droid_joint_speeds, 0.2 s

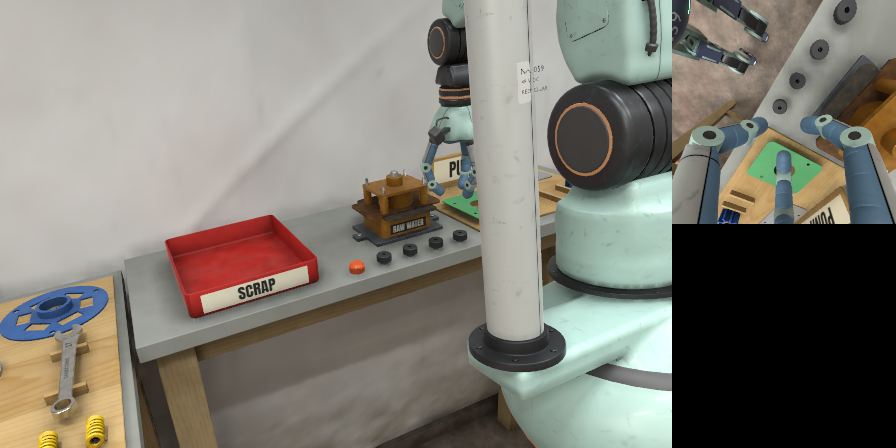R joints 4 4 135 1 34 -8, 307 -21 101, 0 0 -100, 100 5 0, 42, tips 0 -29 146, 25 15 147, -25 14 146. Torso joints 280. Base. Camera -411 515 408, 86 -35 -38, -41 -91 -9

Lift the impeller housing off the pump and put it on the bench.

[-0.17, -0.10, -0.46, -0.04, 0.58, -0.68, 0.70, 0.000, 0.000, 0.000, 0.000, 0.000, 0.000, 0.000, 0.000, 0.000, 0.000, 0.000, 0.000, 0.00]
